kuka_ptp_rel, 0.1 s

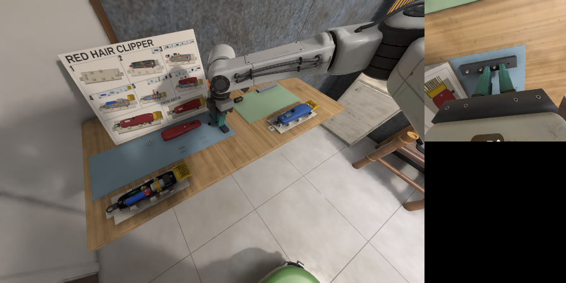R joints 50 93 -106 108 88 -74 -34, 848 -50 881, 0 0 -100, -100 -3 0, 20. Torso joints 390. Base. Head -28 54. Camera 506 161 1301, 51 -27 -81, -47 -88 0

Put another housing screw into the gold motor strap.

GRIP(1.9)
